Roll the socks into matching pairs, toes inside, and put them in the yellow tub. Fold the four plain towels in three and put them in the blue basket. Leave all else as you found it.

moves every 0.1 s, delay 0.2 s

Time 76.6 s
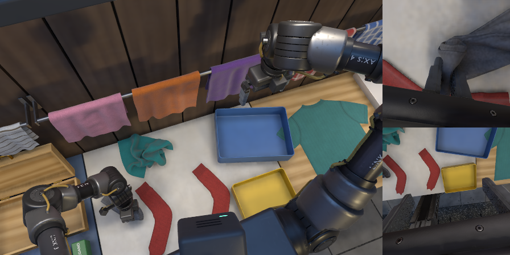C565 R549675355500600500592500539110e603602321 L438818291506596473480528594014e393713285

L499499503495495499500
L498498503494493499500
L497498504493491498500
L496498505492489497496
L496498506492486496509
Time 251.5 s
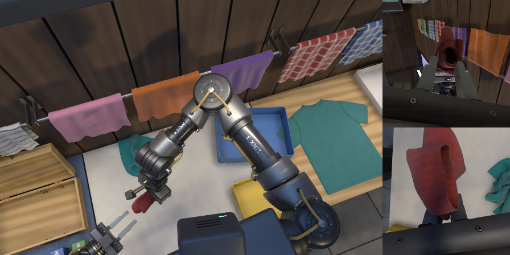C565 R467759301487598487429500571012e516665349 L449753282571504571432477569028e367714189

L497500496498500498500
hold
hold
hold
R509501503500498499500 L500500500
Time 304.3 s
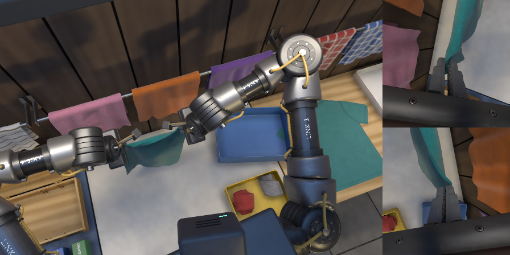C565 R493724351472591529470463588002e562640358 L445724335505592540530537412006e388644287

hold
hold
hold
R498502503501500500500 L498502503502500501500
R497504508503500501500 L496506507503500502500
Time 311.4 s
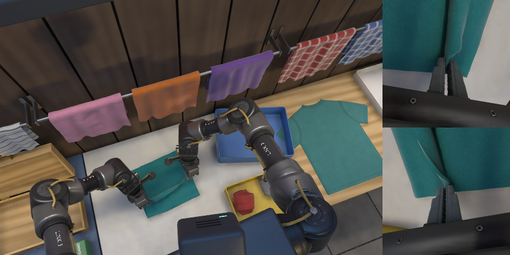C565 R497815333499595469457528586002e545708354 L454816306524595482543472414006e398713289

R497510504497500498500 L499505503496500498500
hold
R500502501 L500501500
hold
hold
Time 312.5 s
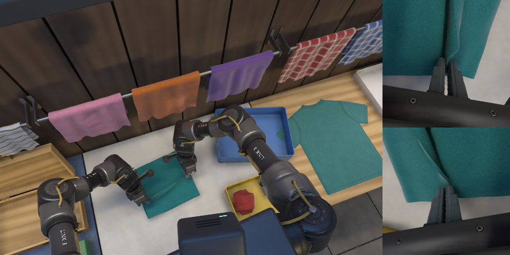C565 R495820336502593463458534584002e538712350 L453819307527593476542466416006e402715290

R498500500 L499500498
hold
hold
hold
R500500500500500500514 L500500500501500500505
R500499501501500500516 L499499501501500500513e499496501
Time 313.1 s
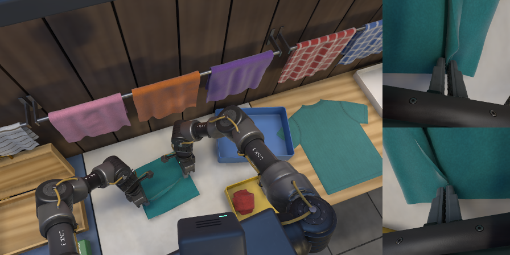C565 R494820336502593463458534584002e536712350 L453819306527593476542466416006e400715289

R499499502502500501500 L499499502502500501500
R499499502503500502515 L499498503503500501516
R499499503504500502500 L499499503503500502500
R498499504504500502503 L498499505504500502500
R496499505504500502500 L497500507505500502500
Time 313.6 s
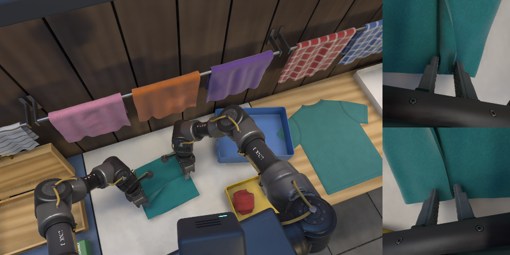C565 R494820337501594466458531585026e538712351 L452819307526594479542469415026e399714289

R496499506505500503500 L494500510505500503505
R495499509506500503500 L493500513506500503500
R494500511506500503503 L492500516506500503500
R494500512506500503500 L491500517506500503500
R493499513506500503500 L490500518506500503500
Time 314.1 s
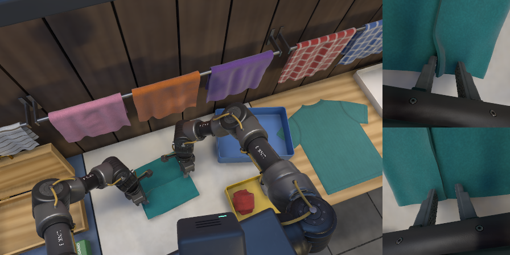C565 R492819340497597474457522587032e540710352 L450819311522597487543478412031e399712289

R492498514506500503500 L490499519506500503500
R492497514506500503500 L490498520506500503504
R492495515506500503500 L489495521506500503500
R491493516506500503504e498491503 L488493522506500503500
R491492516505500503500 L487491522505500503500
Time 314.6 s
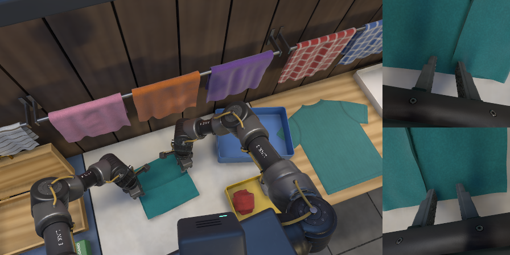C565 R489819346492598483456512589032e540709352 L446819320518598496544488411031e399711290

R491492514505500502500 L489491520505500502500e499489505
R493494512504500502500 L491493516504500502500
R494495509 L493495512503500501500
R497497506 L496497507
R499498502501500500500
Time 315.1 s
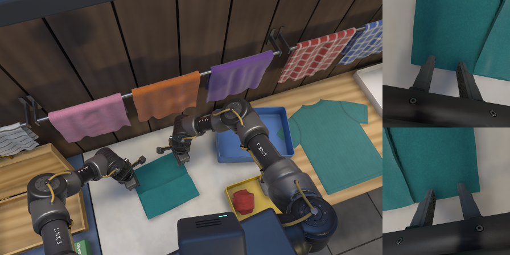C565 R484815353488599492455502590036e540706353 L440815330513599505544498410035e398707292

hold
hold
hold
R499504502 L499503501
R498507504500500500503 L498507503
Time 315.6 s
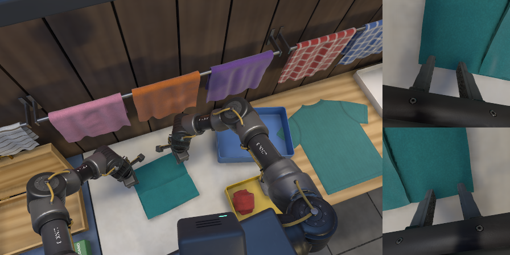C565 R484814355488599493455500590036e539705354 L439814332513599506544499410035e398706292

R497511505 L496511506
R497513508500501500496 L495513507
R497515508 L495514508
R497514508 L496514507
R497511506 L497511506
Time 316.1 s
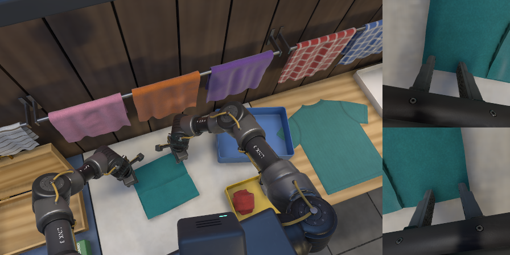C565 R483819358488599493456501590037e537708352 L437819334513599505544499410035e400709293

R498507504 L498508504
R499504502 L499504502501500501497
hold
L499502501500500500500
hold
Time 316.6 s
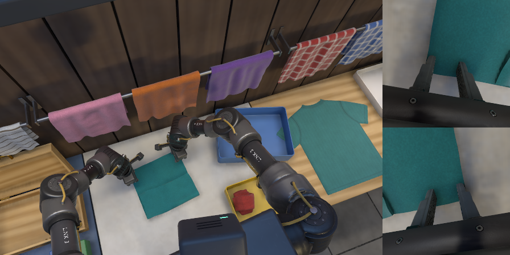C565 R482822360488599493456501590034e533712349 L436822336513599506544500410033e404712293

R500502501500500500497 L499502500500500500497
hold
hold
hold
R500503501500500500492 L500502500499500500494
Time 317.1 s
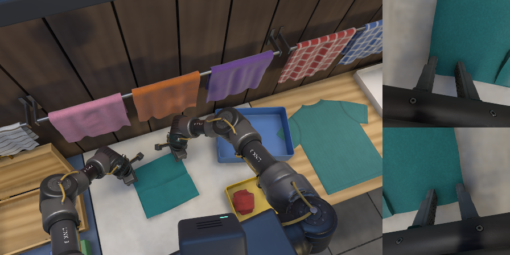C565 R481822360488599493456501590031e533712349 L436822337513599506544500410029e404712293

hold
hold
hold
R500503500500500500491 L500502500500500500490
R500503500500500500490 L500502500500500500490
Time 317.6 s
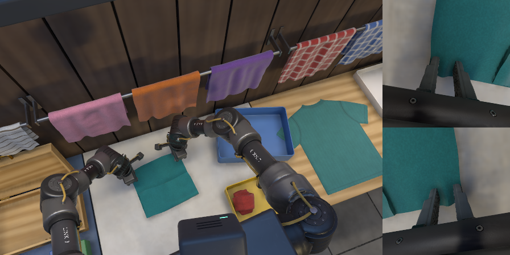C565 R481822360487599493456501590023e533712348 L436822337513599506544500410024e404712293

L500502499500500500503
R501503500500500500503
R501503500500500500495 L500502500500499500495
hold
hold
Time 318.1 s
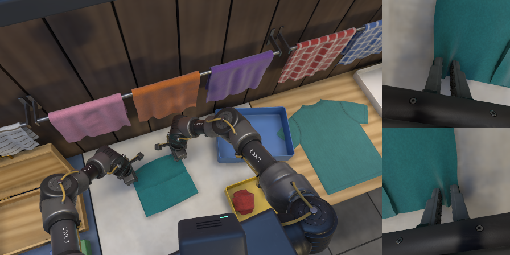C565 R481822360487599493456500590017e533712349 L436822337513599506544500410017e404712293

hold
hold
hold
R501503500500500500497 L499502499500500500497
hold
hold
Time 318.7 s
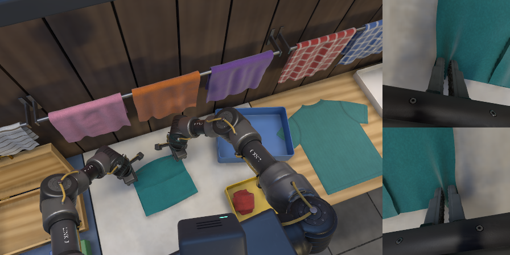C565 R481822360487599493456500590005e533712349 L436822337512599506545500411005e404712293

hold
hold
R501503500500500500490 L500502499499500500490
hold
hold
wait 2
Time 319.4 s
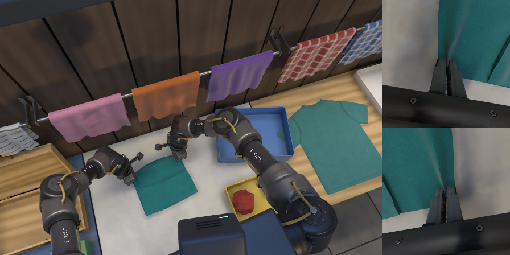C565 R481822360487599494456500590004e534712349 L436822337513599506545500411004e404712293

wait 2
R501498499 L500498498500501500500
R502492497501500500500 L501492497501501500500
R503485495 L502485495502500501500
R504480493502500501500 L503481494502500501500
R504479492503500502500 L504480492503500501500
R505480491503500502500e514484511 L505481491503500501500e487486498
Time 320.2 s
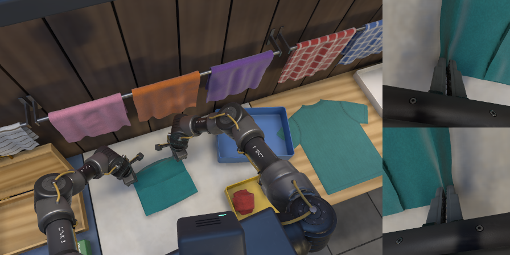C565 R482818358487599495456498590004e538708352 L437818335512599508544502410004e399709292

R506482488503500502500 L506483489503500502500
R507484485504500502500 L507485486504500502500
R509486481505500502500 L508487482505500503500
R511487479505500502500 L510487479505500503500
R511490477505500503500 L511490478505500503500
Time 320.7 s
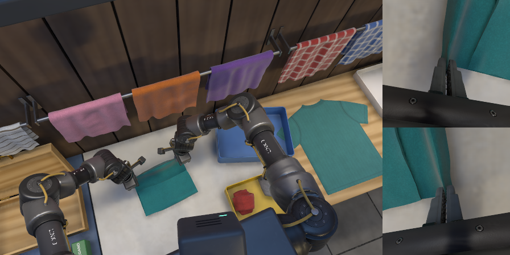C565 R485809353483599501456492589004e544703356 L439810330509599514544508411004e394704291

R512493478506500503500 L511493478506500502500
R511498478506500503500 L511498479506500503500
R511502479506500503500e505506499 L510502480506500503500
R510505479506500503500 L510505481506500503500e504510498
R509507480506500503500 L510507481506500503500e504511498
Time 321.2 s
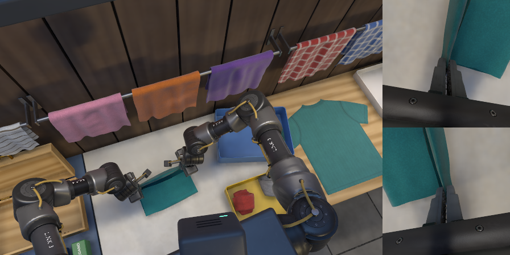C565 R491806342479597511457481588004e551702358 L445806319504597523544519412004e391704288

R509509482505500502500 L509508482505500503500
R508510484504500502500 L508509484505500502500
R507511486504500502500 L507511486504500502500
R506513487504500502500 L506512487503500502500
R506514488503500502500 L506513489503500502500
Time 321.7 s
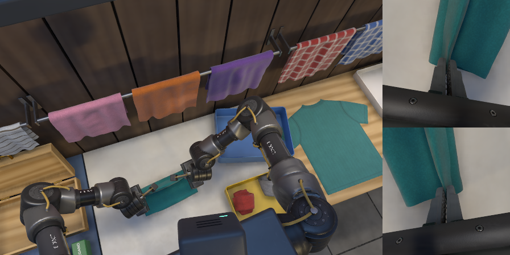C565 R495810333475595519458472586004e553708356 L449810310500595532543529414004e393711286

R506515489503500502500e508519492 L505514490503500501500
R505513492e510519492 L504513491503500501500
R503510494502500501500e510516493 L503509494
Re507510495 L502505496
R501502498 L500502499
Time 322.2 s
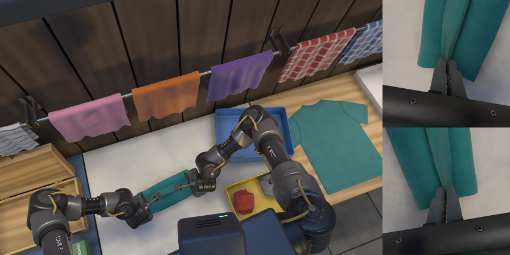C565 R498817327472593523459466585004e557718352 L452817305498593536542534416004e395719283

hold
hold
hold
R500500500498500499514 L500500500498500499514
R500500500496500498520 L500500500496500498520
R499500500494500497500 L500500500494500497500
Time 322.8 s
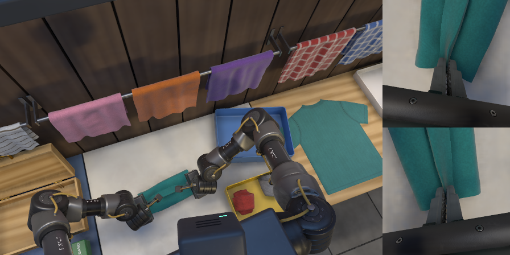C565 R498817327472593524458466584004e558719351 L452817305498593536542533416004e395719283

R500500500492500496527 L500500500493500497514
R500500500491500495500 L501500500492500496500
R500500499492500496507 L501500499491500496507
R500500499493500496500 L500500499492500496500
R500500500494500497500 L500499499494500497500e499493504
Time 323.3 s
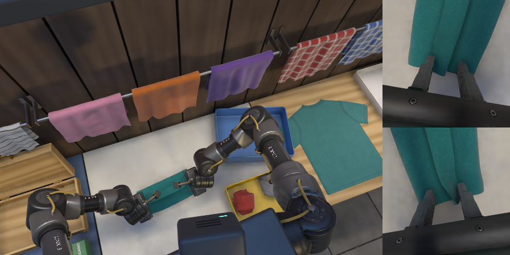C565 R498817327478597512457480588043e556717352 L452817305503597525544521413043e394716284

R500499500
hold
L501500500
hold
hold
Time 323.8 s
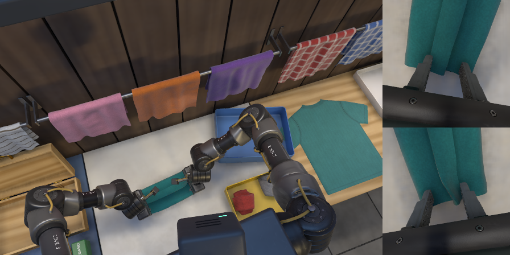C565 R498817327481598505456487589044e556716353 L452817304506598518544514411044e394715285

hold
R500500501498500498507 L500500501497500499507
R499499501495500495518 L499499502493500498518
R498497502492500493500 L498497503490500498500
R499497502491500492508 L498497503488500498508
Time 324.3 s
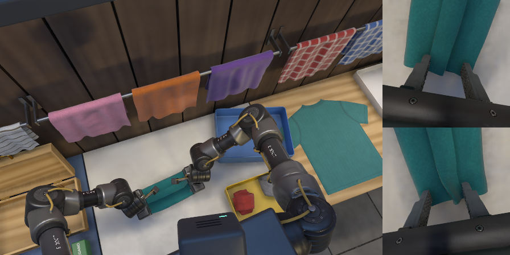C565 R498817327483598504456489589057e555715353 L452817304507599516544511411056e394715285

R499497502491500493500 L498497503489500498500
R500497501492500494504 L500498502490500498504
R500500499494500496500 L501500499493500498500
R501503497496500497500 L501503498496500498500
R501505497 L501505497498500499500
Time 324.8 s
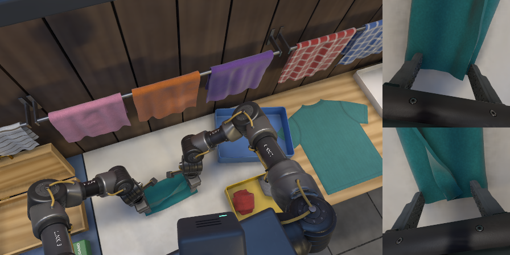C565 R498816328494599490456507589074e550713353 L451816306511599498544493411074e397712289

R501505497499500499500 L501506497498500499500
R502504496 L502505495
R503503495499500500505 L503503494500500500505
R503501494e500499500 L504501493500500500500
R504500493 L504500492
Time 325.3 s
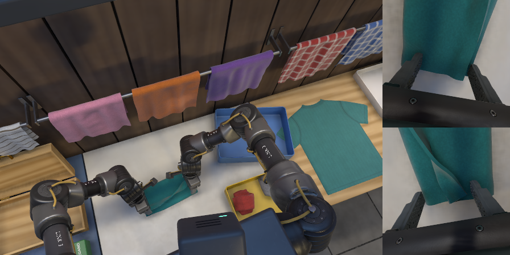C565 R498818326497599486456511589074e548714352 L452819304513599494544489411074e398713288

R504500492500500500497 L504500490500500500497
R506501490 L505500488
R506500488 L506500487
R507500488 L507500487
R506500489 L506500488e501501501
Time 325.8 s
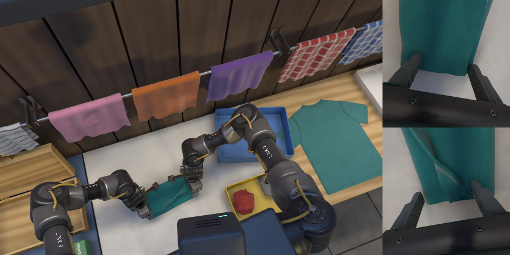C565 R500818322496599486456511589076e549714352 L454818299513599494544489411076e397714287

R504500491 L505500491
R502500495
L501500498
R500500499
hold
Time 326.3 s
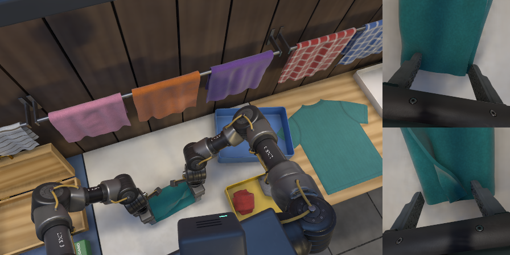C565 R502818318496599486456511589076e550716352 L457818295513599494544489411076e398715287

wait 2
R500497500501500500503
R500495499502500501494
R500494499502500501500
R500495498502500501488
R501497496502500501500
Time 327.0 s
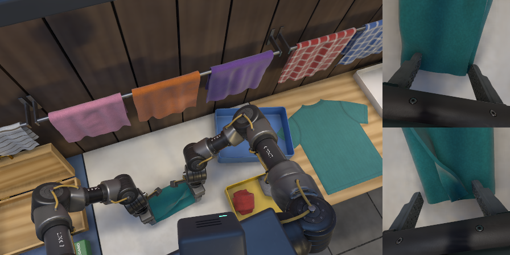C565 R502817317496599488456509589071e551715352 L457819295513599494544489411076e398715287

R503499494502500501500
R506501490
R507501487501500500496
R507501485501500500500
R507501485501500501500
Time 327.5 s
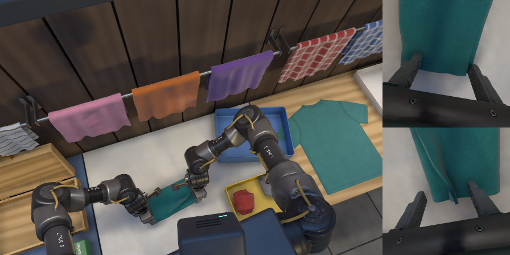C565 R504816314494599490456506590063e551716352 L457819295513599494544489411076e398715287

R507501485501500501500e500504498
R507501486501500500497
R506501489501500500507
R505501491
hold
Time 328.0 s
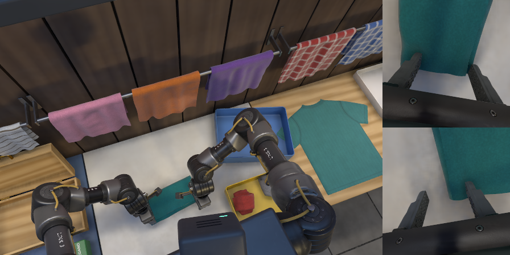C565 R507817307494600492456504590060e551718351 L457819295513599494544489411076e398715287

R501500498
hold
hold
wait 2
R496500506500500501503 L501499500502500500493
R493499513501500501494 L501498500503500501482
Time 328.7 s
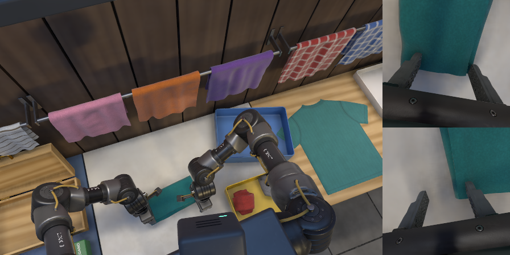C565 R508817305494600492456504590060e552720350 L457819295513599494544489411076e398715287

R490498520501500502500 L502497499505500502500
R488498522501500502489 L503496499506500502480
R490499521501500502500 L503496499505500502500
R492500516501500501500 L502498500504500501500
R495502510 L501501500
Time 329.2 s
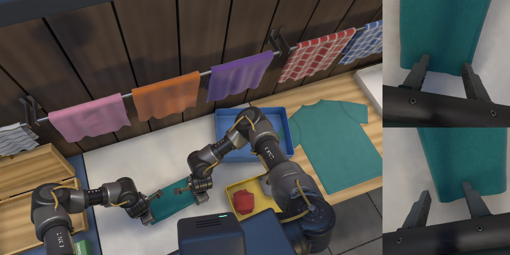C565 R504817313491599494456502590052e553717352 L458817295511599502544497410052e397716287

R497504504 L500504499
R499507501 L499507500
R499509501 L500509500
R500509501 L500508500
R500507500 L500506500
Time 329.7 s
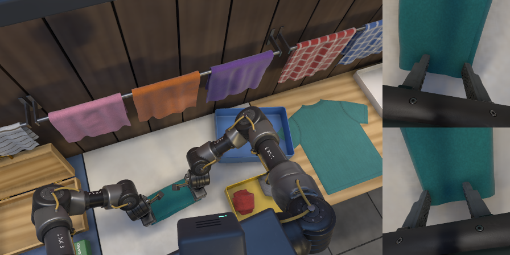C565 R502819317491599494456501590052e553717352 L458819295510599504544499410052e398717286

R500504500
L500502499
hold
R500502500500500500497 L500501500500500500497
L500501500
hold
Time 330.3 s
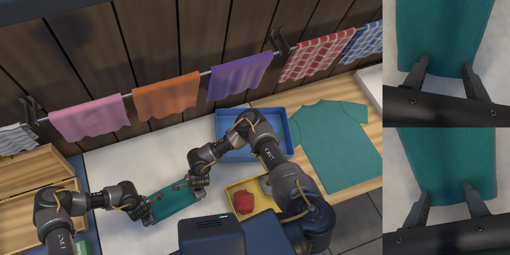C565 R502821317491599495456501590052e553719351 L458821295510599504544499410052e398719285

hold
hold
hold
R500501500500500500493 L500501500500500500492
Re498498500
hold
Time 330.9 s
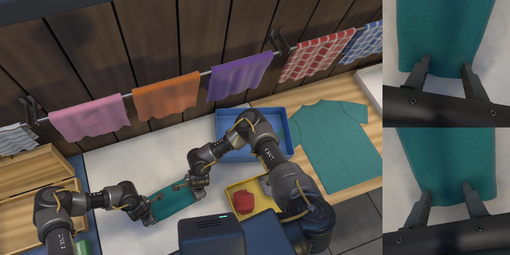C565 R502821317490599495456500590043e553719351 L458821295510599505544500410042e398719285

hold
hold
R501501500500500500490 L500501499500500500490
R501501500500500500490 L500501499500500500490
L500501499499500500503
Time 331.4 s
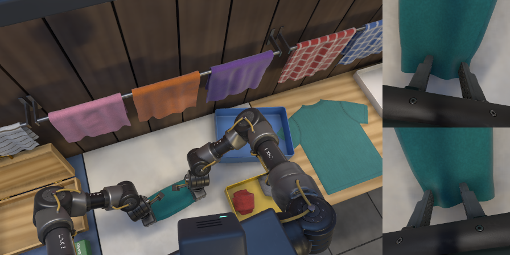C565 R502821317490599495456500590036e552718351 L458821295510599505544500410035e398718285

hold
hold
hold
R501502500500500500490 L500501500500500500490
R501502500500500500490
hold
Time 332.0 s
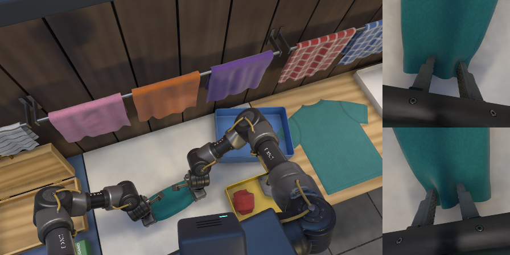C565 R502821317490599495456500590033e552718351 L458821295510599504544499410036e398718285

hold
hold
hold
R501501500500500499490 L500501500500500500490
R501501500500500499490
hold
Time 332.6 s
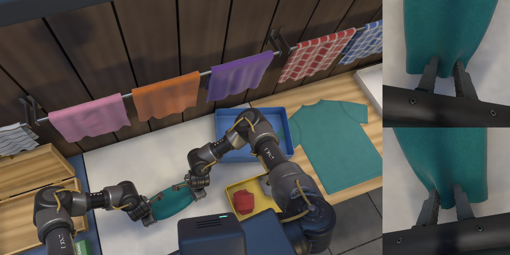C565 R502821317490599495456500590024e552718351 L458821295510599504544500410026e398718285

hold
R500502500500500500491 L499501500500500500491
hold
hold
hold
